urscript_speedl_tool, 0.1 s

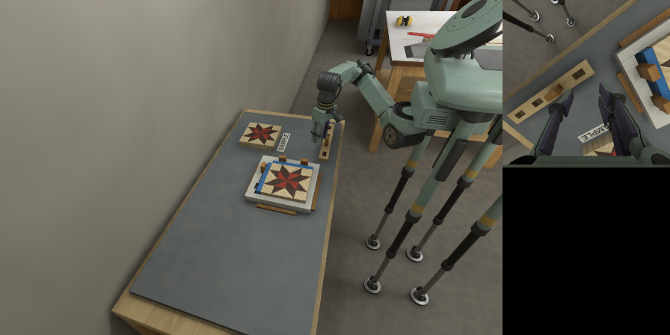R 250 680 906, -1 100 0, -80 -1 -60, 43. Base. Camera 1647, -4 68 73, 100 7 0

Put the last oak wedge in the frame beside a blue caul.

speedl(in_tool([-0.008, -0.178, 0.031, -0.01, -0.06, -1.36]), a=5)
rq_move(163)
set_base([0.000, 0.000, 0.00])
